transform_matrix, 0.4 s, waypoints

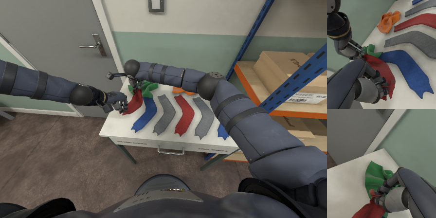R 641 118 902, 1 0 -100, 98 20 1, 0, tips 16 37 125, 22 50 126, 7 49 126, -12 47 121, -28 49 109. L 485 166 903, 3 -2 -100, -79 62 -3, 0, tips 15 -37 125, 22 -50 126, 5 -48 126, -12 -47 122, -28 -49 109. Base. Head -5 52. Camera 125 -6 1348, 61 -5 -79, -9 -100 0
right matrix: -0.197 0.980 0.012 0.641 0.980 0.197 0.004 0.118 0.001 0.012 -1.000 0.902; gripper: 0.000; thumb: 0.016 0.037 0.125; index: 0.022 0.050 0.126; middle: 0.007 0.049 0.126; ring: -0.012 0.047 0.121; little: -0.028 0.049 0.109
left matrix: -0.618 -0.786 0.028 0.485 -0.786 0.618 -0.019 0.166 -0.002 -0.034 -0.999 0.903; gripper: 0.000; thumb: 0.015 -0.037 0.125; index: 0.022 -0.050 0.126; middle: 0.005 -0.048 0.126; ring: -0.012 -0.047 0.122; little: -0.028 -0.049 0.109
base: 0.000 0.000 0.000
head: -0.088 0.907

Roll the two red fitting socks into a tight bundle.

right matrix: -0.197 0.980 0.003 0.641 0.980 0.197 -0.003 0.118 -0.003 0.002 -1.000 0.902; thumb: 0.020 0.076 0.105; index: 0.018 0.028 0.115; middle: 0.005 0.037 0.119; ring: -0.012 0.047 0.122; little: -0.028 0.050 0.109
left matrix: -0.618 -0.785 0.034 0.485 -0.786 0.618 -0.028 0.166 0.001 -0.044 -0.999 0.903; thumb: 0.020 -0.076 0.105; index: 0.019 -0.029 0.114; middle: 0.005 -0.037 0.119; ring: -0.012 -0.046 0.122; little: -0.027 -0.049 0.109
base: 0.000 0.000 -0.015
head: -0.086 0.907
